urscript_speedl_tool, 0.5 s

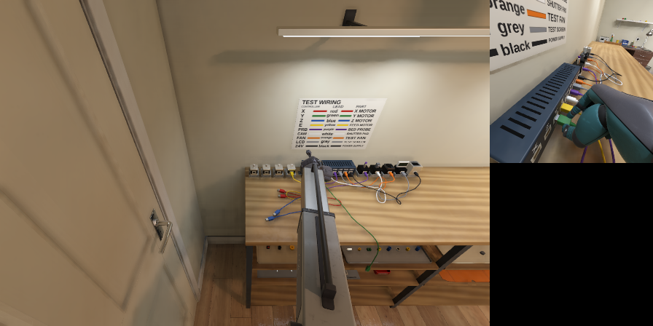R 410 808 878, -1 86 50, 100 1 1, 0, tips 15 35 122, 16 61 122, 7 32 71, -8 29 64, -17 31 57. Base. Camera 1704, 0 64 77, 100 0 0

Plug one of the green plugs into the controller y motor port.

speedl(in_tool([0.015, -0.005, 0.011, 0.00, 0.00, 0.00]), a=5)
rq_move(254)
set_thumb([0.004, 0.019, -0.013])
set_index([0.005, -0.023, -0.014])
set_middle([0.000, 0.000, 0.000])
set_ring([0.000, 0.000, 0.000])
set_little([0.000, 0.000, 0.000])
set_base([0.000, 0.000, 0.000])
